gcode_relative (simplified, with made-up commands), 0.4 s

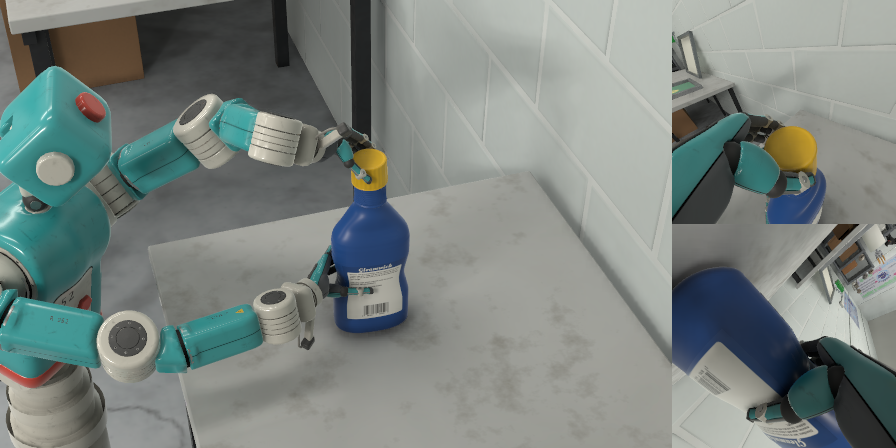R 464 221 847, 73 67 -12, -68 74 2, 51, tips 9 -4 82, 11 57 83, 1 57 83, -10 59 81, -20 81 56. L 476 224 1047, 65 27 -71, 34 -94 -5, 44, tips 10 -4 82, 14 -58 83, 2 -58 83, -8 -55 80, -18 -54 72. Camera 1043 -864 1930, -39 68 -63, 88 48 -2

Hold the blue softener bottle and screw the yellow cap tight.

T1 G91 G1 X0.0 Y0.0 Z0.0 A0.0 B0.0 C0.0 S36.3
T2 G91 G1 X-0.1 Y2.1 Z-1.4 A0.0 B0.0 C0.0 S29.0
